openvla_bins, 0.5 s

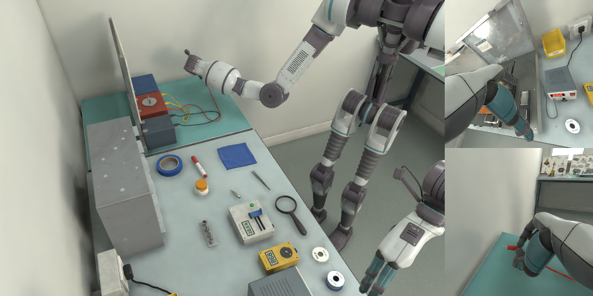R -87 -409 1952, -19 27 94, 92 -28 27, 0, tips 25 43 134, 28 68 136, 9 56 78. L 379 285 805, 2 72 69, 70 -50 51, 119, tips 21 13 152, 30 -130 154, 6 -130 154. Base. Camera 1088, -2 -73 -69

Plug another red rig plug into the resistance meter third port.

79 128 115 127 59 64 0 128 132 126 128 123 125 128 128 128 128 128 128 128 128 128 255 128 128 128 128 128 128 128 128 128 128 128 128
